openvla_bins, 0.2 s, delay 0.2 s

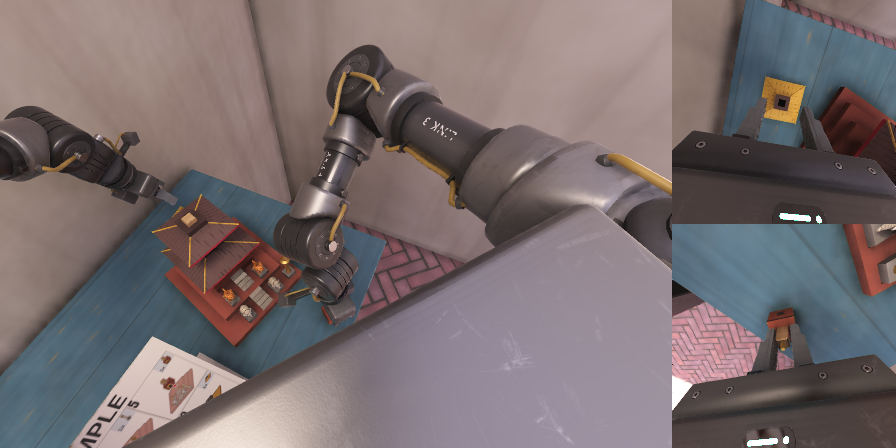R -10 187 664, 0 53 85, -50 -73 46, 19. L -432 -68 736, 11 25 96, 94 30 -18, 47. Base. Camera 717, 0 -53 -85

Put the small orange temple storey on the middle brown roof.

127 125 124 128 128 128 20 128 128 128 128 128 128 108 128 128 128
